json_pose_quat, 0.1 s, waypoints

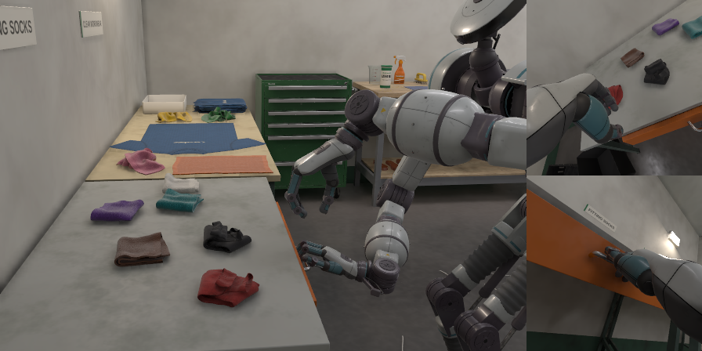R 645 -4 649, 86 -15 -48, 44 -26 86, 0, tips 84 117 99, 33 102 130, 7 106 137. L 684 259 974, 0 0 -100, -100 -7 0, 34, tips 21 -31 153, 30 -85 154, 6 -85 155. Base. Camera 946 1321 1394, -13 -94 -30, -99 13 1
{"right": {"position": [0.645, -0.004, 0.649], "rotation": [0.359, 0.706, 0.492, 0.361], "gripper": 0.000, "thumb": [0.084, 0.117, 0.099], "index": [0.033, 0.102, 0.130], "middle": [0.007, 0.106, 0.137]}, "left": {"position": [0.684, 0.259, 0.974], "rotation": [0.001, 0.730, -0.683, -0.003], "gripper": 0.034, "thumb": [0.021, -0.031, 0.153], "index": [0.030, -0.085, 0.154], "middle": [0.006, -0.085, 0.155]}, "base": [0.000, 0.000, 0.000]}

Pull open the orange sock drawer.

{"right": {"position": [0.632, -0.004, 0.646], "rotation": [0.366, 0.704, 0.485, 0.368], "thumb": [0.084, 0.117, 0.100], "index": [0.033, 0.100, 0.130], "middle": [0.006, 0.101, 0.137]}, "left": {"position": [0.684, 0.259, 0.975], "thumb": [0.022, -0.031, 0.153]}, "base": [0.001, 0.000, 0.000]}
